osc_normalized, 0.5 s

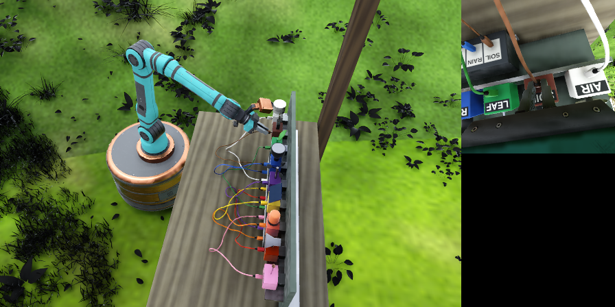R 814 -174 998, 82 9 -57, -11 99 0, 13. Base. Camera 882 -1327 2198, -13 62 -77, 97 23 2

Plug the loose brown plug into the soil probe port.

[0.034, 0.006, -0.002, 0.003, 0.015, 0.005, 1.00, 0.000, 0.000, 0.000]
